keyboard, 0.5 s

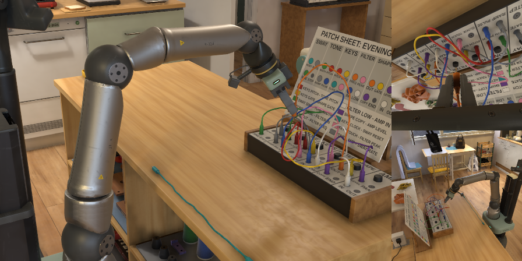R 245 470 1269, 55 83 7, -11 -1 99, 11. Base. Camera 677, 0 39 92, 100 0 0

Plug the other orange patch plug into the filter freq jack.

> d68 f83 w5 l1 x10
